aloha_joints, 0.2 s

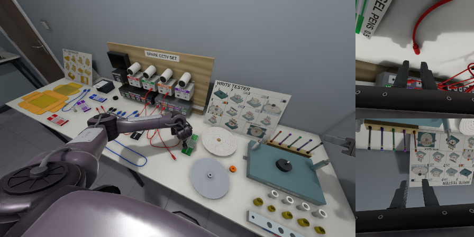R joints 43 96 -36 119 -42 -3 102, 553 -362 315, 76 20 -61, -26 97 0, 26. L joints 55 39 -76 93 -62 -71 155, 582 227 55, 60 38 -70, -54 84 0, 21. Torso joints 746. Base. Head 24 46. Camera 129 31 658, 63 28 -72, 41 -91 0
[0.965, 0.682, -1.323, 1.619, -1.088, -1.233, 2.709, 0.19, 0.746, 1.674, -0.637, 2.070, -0.736, -0.060, 1.772, 0.24, 0.746, 0.000, 0.000, 0.000, 0.417, 0.804]

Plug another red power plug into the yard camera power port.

[0.994, 0.697, -1.393, 1.604, -0.988, -1.196, 2.652, 0.23, 0.746, 1.673, -0.636, 2.070, -0.737, -0.060, 1.772, 0.24, 0.746, 0.000, 0.000, 0.000, 0.417, 0.804]
